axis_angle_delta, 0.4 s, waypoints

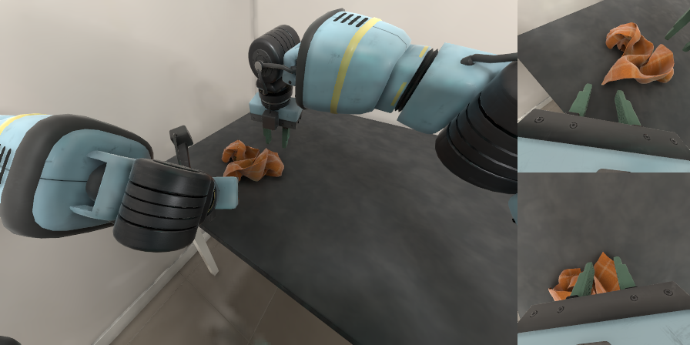R 661 0 63, 23 -8 -97, -33 -94 0, 37. L 494 124 39, 70 8 -71, 12 -99 0, 43. Base. Head 6 43. Camera 254 8 320, 73 7 -68, 10 -100 0

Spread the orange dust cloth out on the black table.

right position: 0.2 0.2 -3.4
left position: 2.8 -0.1 -2.0; rotation: -0.34 -0.05 -0.94 0.1; gripper: 4.3
base: 0.0 0.0 0.0
